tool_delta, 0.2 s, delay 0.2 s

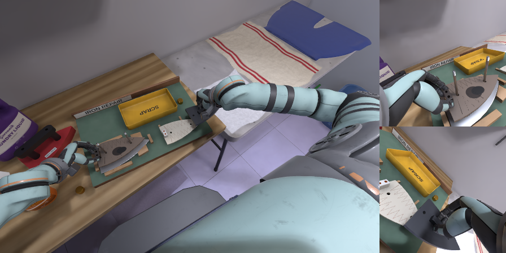R 63 524 387, 0 100 0, -47 0 88, 8, tips 13 27 104, 18 48 106, 3 49 105. L -280 543 218, 47 85 25, 45 1 -89, 19, tips 13 -22 104, 18 -55 106, 2 -53 105. Base. Camera 620, 3 86 51, 100 -3 0

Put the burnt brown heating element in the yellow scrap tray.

R500500499500500500492t502513496i499489496m500496498 L527500457500500500485t501478492i499517494m501507497 B500500500
